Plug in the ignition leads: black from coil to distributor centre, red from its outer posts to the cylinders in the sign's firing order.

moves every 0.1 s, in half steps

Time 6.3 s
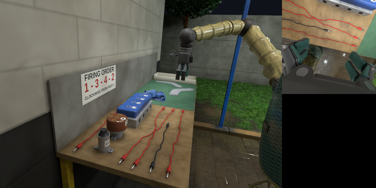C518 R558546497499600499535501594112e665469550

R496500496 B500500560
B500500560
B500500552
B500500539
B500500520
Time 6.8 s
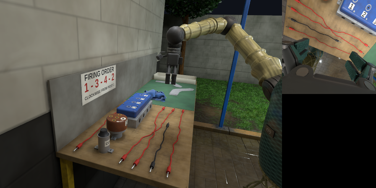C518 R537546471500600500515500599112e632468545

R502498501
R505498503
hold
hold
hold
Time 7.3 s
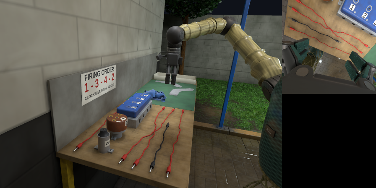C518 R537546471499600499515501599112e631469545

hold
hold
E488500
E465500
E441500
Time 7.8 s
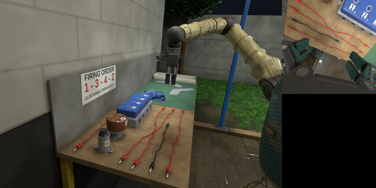C518 R537546471499600499515501599112e631469545

E430500
E443500
hold
hold
hold
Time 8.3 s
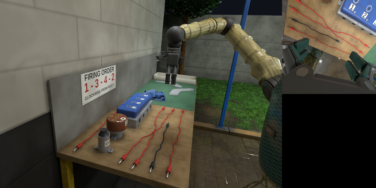C518 R537546471499600499515501599112e631469545

hold
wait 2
R501500497500500500492
R499506491496504498500
R496512483492510495473
R491524470488520493500
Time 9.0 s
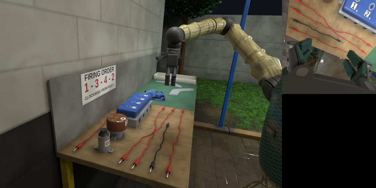C518 R537547470501600497519503598094e630469545

R487536458484528489464
R487542447480534487500e457510492
R485544443477534486471e456516495
R486544445477534486500e459518495
R486544445477536486494e460520497
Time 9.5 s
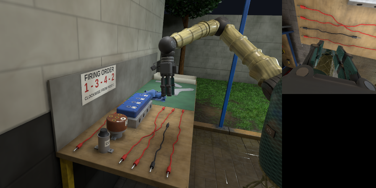C518 R533558457509597478547516587043e619471542

R485544443477536486500e464522499
R484544441475538487500e465526501
R485544443475538487500e466530503
R486544445477536486500e466530503
R485546443477536486500e466534503
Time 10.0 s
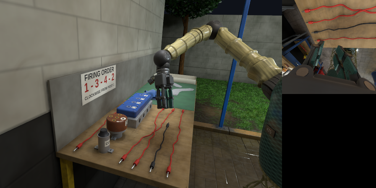C518 R529570442510589455575523562040e609477542

R484544441475536487500
R485542443475536487500
R486544445477538486500
R483544444477538486500
R483544444475536487500
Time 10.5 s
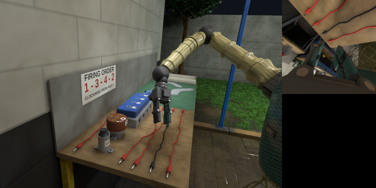C518 R525582427502576435594521528040e599485541

R484544446475536487500e468552506
R484544446477536486500e466556506
R483542444477536486500
R483542444478536488500
R484544446478536488500
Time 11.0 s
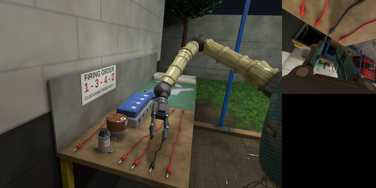C518 R520594412488562423599511493040e589498541

R485544448478536488500
R489544457480530491500
R492540469486522493500
R496534483491512497500
R497524492
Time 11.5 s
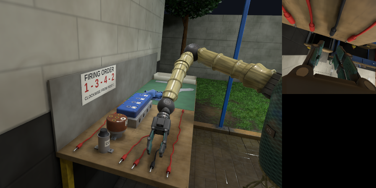C518 R517605403474552419595500470040e582514541

R499514498
R500504500
hold
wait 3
R501500497
hold
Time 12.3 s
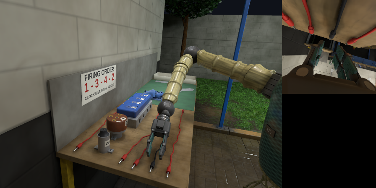C518 R517607403474551418595500470040e582516541

hold
hold
R500508500500500500493
R497518499500500500488
R496528500
R496532500
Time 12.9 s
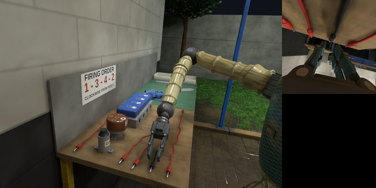C518 R516610403474551418595500470028e581520541

R500530500
R502522499
R502514499
R500508500
hold
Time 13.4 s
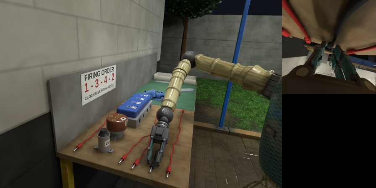C518 R516616403474551418595500470028e580524541

hold
R500500500501500497472
hold
R499500498500500500500
hold
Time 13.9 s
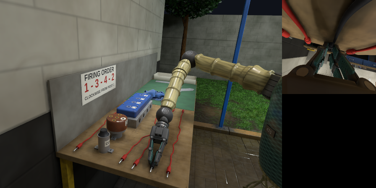C518 R516616403474552418595499470016e579524541

hold
hold
R502492499
R500482500502500499500
R491466501507502496500
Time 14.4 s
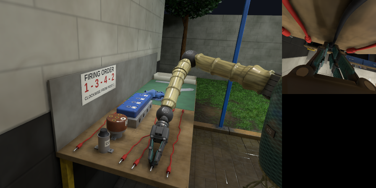C518 R516614403474552419595499469015e580522541

R481456503512504492500
R470458505520506487500e477368434
R462462508525510484500e473354413
R457464511529512479500e474346393
R451462512533512477500e476340366
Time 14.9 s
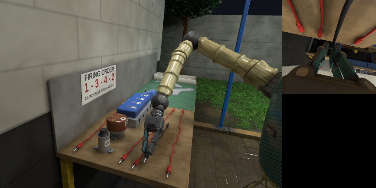C518 R508604405477568430593493463015e574491524

R445458514537512476500e481340341
R442456513539514475500e487354328
R440454515539514475500
R441454516539514475500
R441454516539514475500
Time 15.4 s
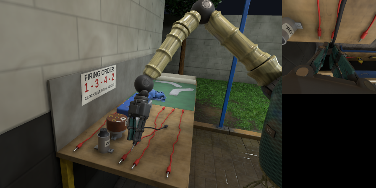C518 R493592409489590458585487449015e571457483

R442456513539514475500
R442456513538514473500
R440456515539514472500e477498365
R440462515539514475500e469520377
R437470517539514475500e458542387
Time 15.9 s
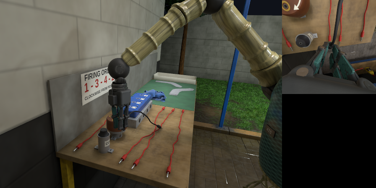C518 R478581413508599490574488434015e567453447

R434480516538514473500e447564399
R430486517538512473500e436584422
R431490518538512473500e430602436
R431490518537514476500e431616440
R439494516535512477500
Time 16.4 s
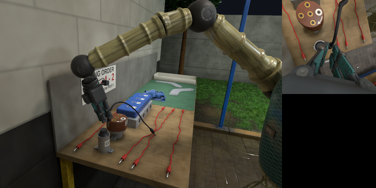C518 R462576417530594517564494424015e551475427

R457504514528508480500
R477516512519506485500
R495518510
R504518507
hold
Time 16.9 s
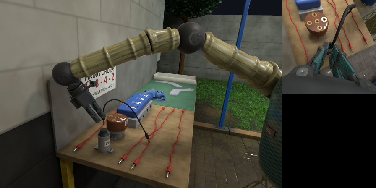C518 R454579421542585531559500419015e543492422

R503506501
hold
hold
hold
R500504500502500499500
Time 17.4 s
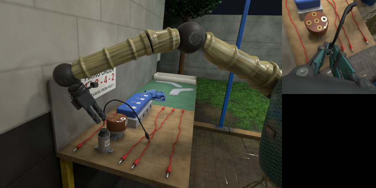C518 R454579421542585531559500419015e543492422

R500510500
R501516497
R501518497
R501518497
R500516500
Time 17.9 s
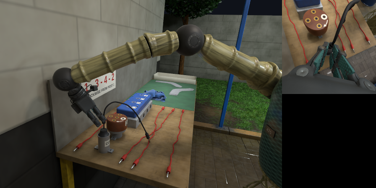C518 R454583421543585532559500419015e542495421

R500512500
R500512500
R500510500
R500508500502500499500
hold
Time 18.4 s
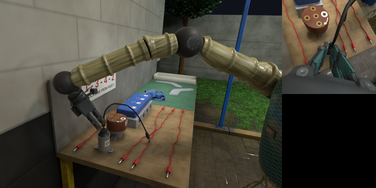C518 R454586421543584532559500419015e541497421

hold
hold
R501502502495500508500
R501504502489500516500
R501506502482500524500
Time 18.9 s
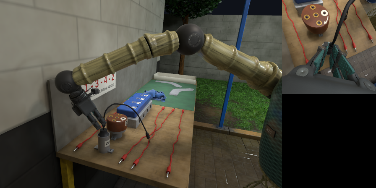C518 R454586421539587529559501419015e543492422

R501508502478498528500e529422541
R501512502476500530500
R501516502476500530500
R500522500482500524500
R500534500490500514500
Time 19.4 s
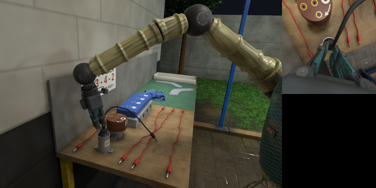C518 R455586421517598513559501419015e550475432

R500548500494500506500
R498560501
R498564501
R500556500
R500550500
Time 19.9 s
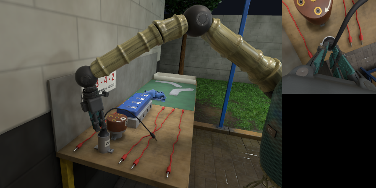C518 R455590421516598512559500419015e549477432

hold
R501538502
R501528502
R501518502
R501510502
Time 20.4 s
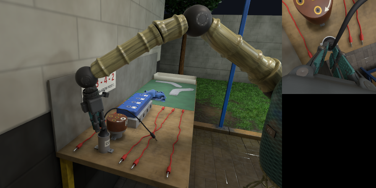C518 R455590421516598512559500419015e549476432

R501508502
hold
hold
R500504500e501498509
R500500500500500500510e500500507
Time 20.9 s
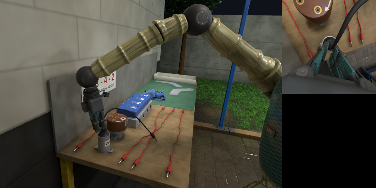C518 R455590421515598511559500419016e550475433

R500498500500500500507
hold
hold
hold
R495492496
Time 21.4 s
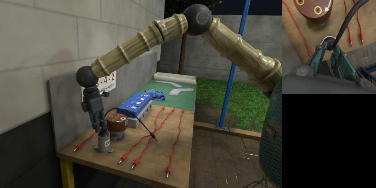C518 R455590421515598511559500419022e550475433

R489480490
R480460484
R474448478500500500503
R474446474500496500500
R484454472498490501507
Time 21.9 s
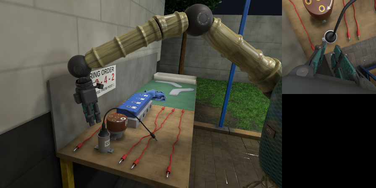C518 R449578416515598511561500420029e550476430

R505476471497478499500
R528498470496464498507e513478506
R544516469493456497500
R551520472492452495500
R556518483492450495503
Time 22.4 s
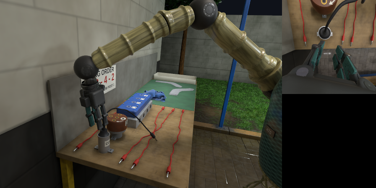C518 R458580408512599511585495448040e554469431

R559518495492450495500
R561512513493450497500e523462547
R563510524493450497500
R562508529492450495500
R563510528494450494500
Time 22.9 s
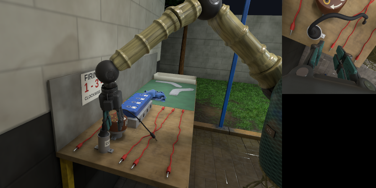C518 R475583413510599511599491493040e561459443

R562510527494450494500
R563508528492450495500e524478568
R563508528492450495500e523482573
R563510528494450494500e524486568
R562510527494450494500e525488565
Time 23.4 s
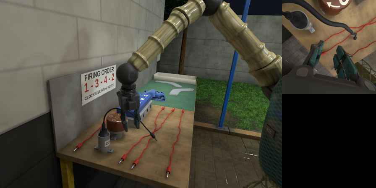C518 R492586420508599509591489539040e568453459

R562508527492450495500e526490566
R562510529492450495500e524494570
R559514533494450494500e522500571
R554516536494450494500e520506572
R551518539492450495500e522512574
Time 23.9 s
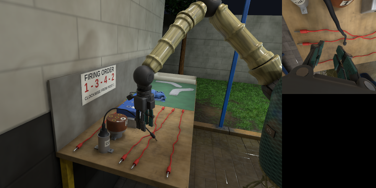C518 R506589428508599507566490574040e574452478

R549520542493450497500e523514576
R548520545493450497500e522518574
R548520545494450494500e522520574
R549520542494450494500e523524573
R549522542495450496500e525524572
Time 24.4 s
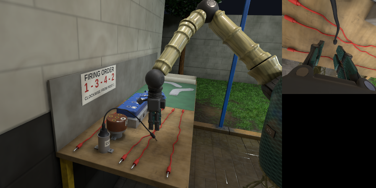C518 R520595441508600504520494598040e581457498

R547522543493452497500
R547522543492452495500
R545522540494452494500
R531522533495460496500e517528549
R516522521496470498500e506528534
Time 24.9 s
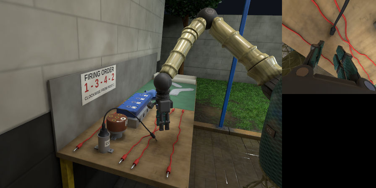C518 R530601452509600502479500598040e588464515

R499518510499484498500e495520515
R491514501502494499500e487512499
R491508497e490506495
R493504497500500500500e495502496
Re499500498
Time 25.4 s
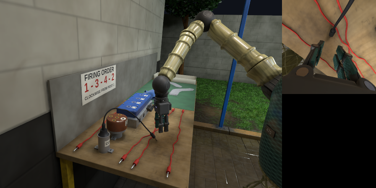C518 R529603452510599502474500597040e586467517

hold
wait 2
R495502496500500500496
R488508493500500500489
R481514489
R474518486502500499500
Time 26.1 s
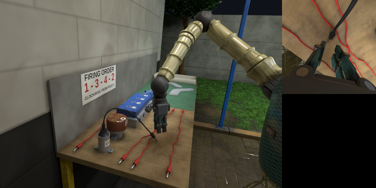C518 R527605451510599502474500597029e583468515

R472522487
R475520490
R480514494
R488510496e488514500
R493504497e495510503
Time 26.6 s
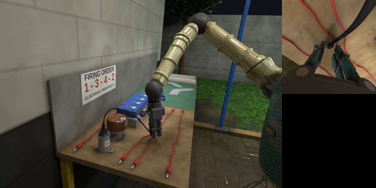C518 R521610449511599503474500597029e577472511

Re499502503
hold
R502500499500500500471
hold
hold
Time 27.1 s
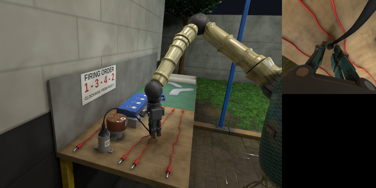C518 R520610449510599503474500597024e577472511

hold
hold
hold
R503492501
R507482503
R507462500500502504500
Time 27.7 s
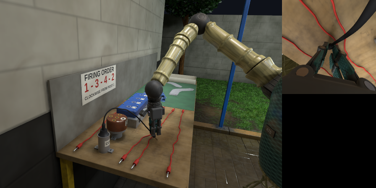C518 R521608449510599503474500597015e578471512

R505442497499506510500
R495424492499512517500e553450504
R479416490499516524500e555446500
R456422495500518529500e547448491
R437434502499518532500
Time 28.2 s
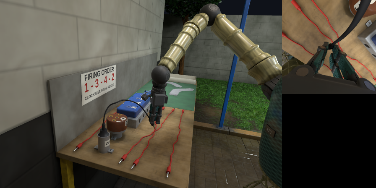C518 R518591448495600502484497599015e590458512

R419450511499518532500
R407458517497518533500e507474474
R404466521499518532500e499480472
R404468524499520532500e493480464
R406474525499518532500e489480457
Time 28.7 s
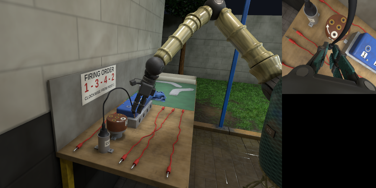C518 R493578452466594504504497600015e592451504

R414480525500516529500e484482456
R425494524499514524500e477490457
R441506519500510519500e475498464
R464516511e478506476
R482516505
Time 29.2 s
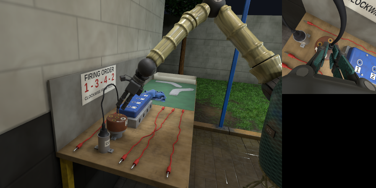C518 R475577458450586508515500599015e587450496

R494512502
R498506501
hold
hold
R501502497
R501508497499500503500
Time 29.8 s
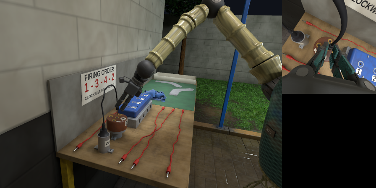C518 R474579458450586508515499599015e585451495

R502512496
R501516494499500503500
R501516494
R501514497
R500512500
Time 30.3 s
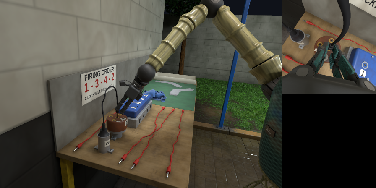C518 R475583457448585508515500599015e583451492

R500510500
R500508500
R500506500
hold
hold
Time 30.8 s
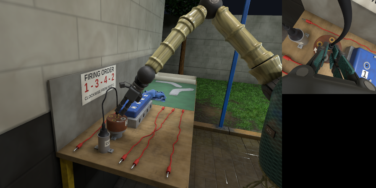C518 R475585457448585508515500599015e582452492

hold
R500500500500502493500
R500502500500502486500
R498506501497500476500
R500508500495500470500
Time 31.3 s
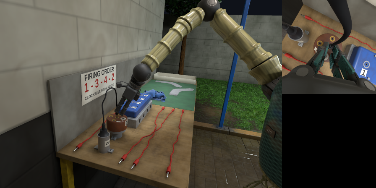C518 R474585457459591507516500599015e581455495

R500512500494500468500
R502518499495498470500
R502524499496498479500
R503530498498500489500
R504540500
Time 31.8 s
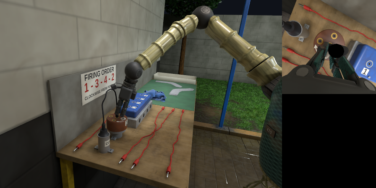C518 R474588457473596504515500599015e576464502

R502544499
R503538501
R503544501e481526503
R503544501
hold
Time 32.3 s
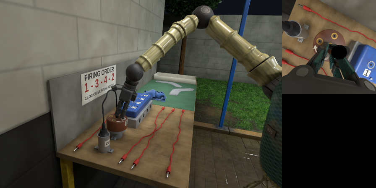C518 R474589457471596504515500599015e576464502

R502534499
R503526501
R503516501
R502510499
R502508499500500493500
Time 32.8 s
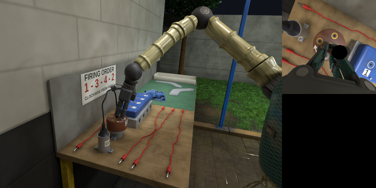C518 R474589457474596504515500599015e576465502

hold
hold
R502502499500500500500
R500498500500500500510
R500496500500500500507
hold
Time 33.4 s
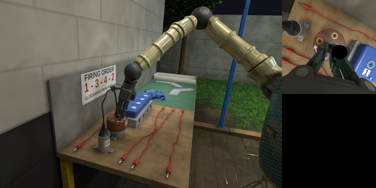C518 R474589457475597504515500599015e576465503

hold
hold
hold
R502500499
R505492497
